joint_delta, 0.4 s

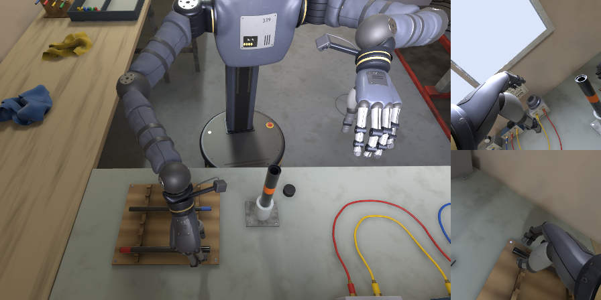R joints 79 37 -82 60 68 -51 40, 745 -268 823, 2 18 -98, 99 -14 0, 37, tips 15 21 125, 23 73 126, 6 73 125, -9 40 66, -21 39 59. L joints 102 37 -79 100 52 -60 53, 653 74 1111, 47 -16 -87, -82 28 -50, 96, tips 15 12 123, 21 -106 124, 4 -106 125, -13 -107 122, -28 -104 102. Torso joints 578. Base. Camera 927 -221 1530, -56 7 -83, 14 99 -1

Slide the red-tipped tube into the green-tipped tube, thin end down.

R482493480484500536504487t500506500i500491500m500494501r500500500l500500500 B500500500
